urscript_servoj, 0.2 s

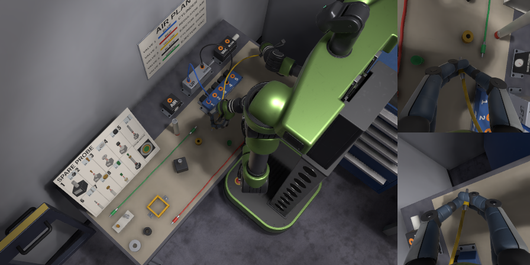R joints -9 -26 111 127 50 39, 371 -310 100, 10 -48 -87, -94 23 -24, 0, tips 0 -8 144, 12 -1 142, -12 14 147. L joints -50 -21 105 122 77 56, 338 144 85, 16 47 -87, 98 5 21, 0, tips 0 8 144, 12 1 143, -12 -15 147. Torso joints 737. Base. Camera -107 697 1862, 25 -25 -94, -75 -66 -2
servoj([-0.1641, -0.4624, 1.9446, 2.2106, 0.8809, 0.6827]) # right
rq_move(255) # right
set_thumb([0.000, -0.008, 0.144]) # right
set_index([0.012, -0.001, 0.142]) # right
set_middle([-0.012, 0.014, 0.147]) # right
servoj([-0.8795, -0.3593, 1.8332, 2.1228, 1.3426, 0.9823]) # left
rq_move(255) # left
set_thumb([0.000, 0.008, 0.144]) # left
set_index([0.012, 0.001, 0.143]) # left
set_middle([-0.012, -0.015, 0.147]) # left
set_torso([0.737])
set_base([0.000, 0.000, 0.0000])

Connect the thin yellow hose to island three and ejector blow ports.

servoj([-0.1398, -0.3778, 1.9495, 2.2144, 0.9045, 0.9060]) # right
set_thumb([0.000, 0.005, 0.138]) # right
set_index([0.012, -0.006, 0.140]) # right
set_middle([-0.012, -0.007, 0.137]) # right
servoj([-0.9526, -0.2863, 1.8024, 2.0311, 1.4448, 1.2481]) # left
set_thumb([0.000, -0.004, 0.139]) # left
set_index([0.012, 0.004, 0.141]) # left
set_middle([-0.012, 0.004, 0.139]) # left
set_base([0.000, 0.000, -0.0002])
